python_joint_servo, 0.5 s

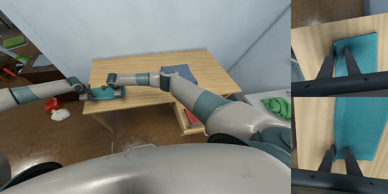R joints 63 -2 -90 72 -128 80 -12, 614 127 819, 20 0 -98, 98 -1 20, 29. L joints 71 52 -103 96 64 -56 -37, 616 357 819, 20 -1 -98, 98 -1 20, 29. Torso joints 813. Base. Head -9 57. Camera 124 -8 1524, 53 -8 -84, -15 -99 0
right.servo_j([1.094, -0.042, -1.574, 1.252, -2.234, 1.397, -0.209])
right.gripper.move(0.029)
left.servo_j([1.245, 0.915, -1.796, 1.676, 1.117, -0.986, -0.641])
left.gripper.move(0.029)
torso.move(0.813)
base.move(0.000, 0.000, 0.000)
head.move(-0.151, 1.001)

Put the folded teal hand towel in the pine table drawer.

right.servo_j([1.099, -0.045, -1.571, 1.229, -2.231, 1.382, -0.227])
right.gripper.move(0.007)
left.servo_j([1.247, 0.902, -1.792, 1.651, 1.124, -0.986, -0.654])
left.gripper.move(0.008)
